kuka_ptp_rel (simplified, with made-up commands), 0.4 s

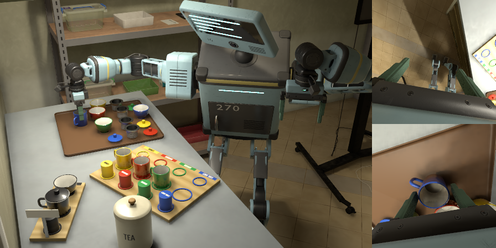R joints -45 41 86 91 80 -94 12, 35 -740 819, 0 0 -100, -87 -49 0, 76. L joints 149 48 -82 119 -60 105 -104, 391 203 1058, 0 0 -100, 0 -100 0, 110. Torso joints 327. Base. Camera 1619 42 1654, -87 -16 -46, -17 98 0

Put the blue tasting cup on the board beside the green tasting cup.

R: PTP_REL {A1 0.01, A2 0.29, A3 -0.06, A4 -0.57, A5 0.32, A6 -0.29, A7 -0.25}
R: GRIP(52.8)
